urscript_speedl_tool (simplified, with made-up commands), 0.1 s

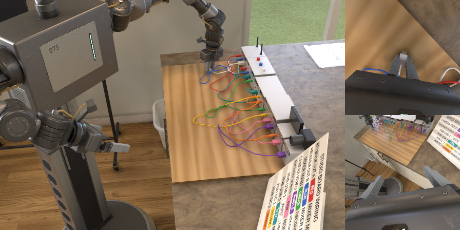R -209 670 764, 51 66 55, 73 0 -68, 110. L 134 1002 1651, -10 99 11, 85 2 53, 17. Base. Camera 1028, -4 62 79, 100 6 0

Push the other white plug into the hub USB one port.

right: speedl(in_tool([0.000, 0.000, 0.000, 0.00, 0.00, 0.00]), a=5)
right: rq_move(0)
left: speedl(in_tool([0.011, -0.017, -0.021, 0.00, 0.00, 0.00]), a=5)
left: rq_move(228)
set_base([0.000, 0.000, 0.00])
